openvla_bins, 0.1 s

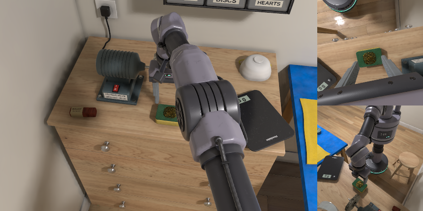R 33 -19 991, 3 65 76, -99 -7 10, 64. Camera 862, -2 -64 -77

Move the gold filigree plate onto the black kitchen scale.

128 132 132 127 130 131 149
